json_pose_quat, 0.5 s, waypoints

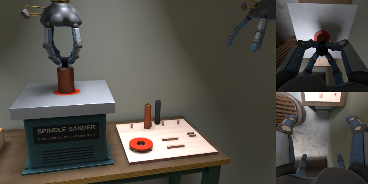R 673 -77 383, 2 11 -99, 81 -59 -5, 195, tips 0 -110 179, 109 0 179, 0 109 179, -109 0 179. L 578 682 344, 0 0 -100, 58 81 0, 36, tips 0 28 178, 29 1 179, 0 -28 179, -30 0 178. Base. Camera -256 510 475, 95 -10 -29, -10 -99 2
{"right": {"position": [0.673, -0.077, 0.383], "rotation": [0.043, -0.891, -0.451, -0.031], "gripper": 0.195, "thumb": [0.000, -0.110, 0.179], "index": [0.109, 0.000, 0.179], "middle": [0.000, 0.109, 0.179], "ring": [-0.109, 0.000, 0.179]}, "left": {"position": [0.578, 0.682, 0.344], "rotation": [0.001, -0.304, -0.953, 0.002], "gripper": 0.036, "thumb": [0.000, 0.028, 0.178], "index": [0.029, 0.001, 0.179], "middle": [0.000, -0.028, 0.179], "ring": [-0.030, 0.000, 0.178]}, "base": [0.000, 0.000, 0.000]}

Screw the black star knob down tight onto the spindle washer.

{"right": {"rotation": [0.042, -0.891, -0.451, -0.031]}, "left": {"position": [0.578, 0.681, 0.345], "rotation": [-0.003, -0.647, -0.763, 0.003], "gripper": 0.022, "thumb": [0.000, 0.015, 0.171], "index": [0.007, -0.002, 0.168], "middle": [0.003, -0.006, 0.168], "ring": [-0.011, 0.000, 0.169]}, "base": [0.000, 0.000, 0.001]}
